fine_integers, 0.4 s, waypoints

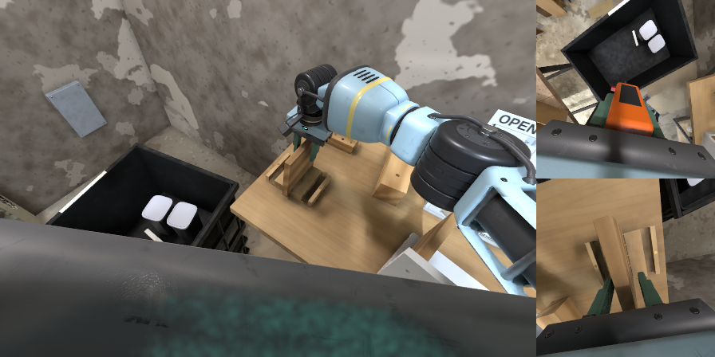R 573 -21 123, -1 0 -100, 48 88 0, 42. L 249 504 383, 0 1 -100, 49 -87 -1, 42. Base. Head 9 53. Camera 96 11 626, 59 9 -80, 15 -99 0
57302,-2141,12305,-7799,-30389,63,4211,24862,50355,38262,-30258,-7914,-24,4179,0,0,0,1489,9293

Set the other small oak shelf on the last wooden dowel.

57276,-2066,8645,-7772,-30473,125,4211,24859,50368,38329,-30235,-7886,-28,3180,12,1,1,1525,9258
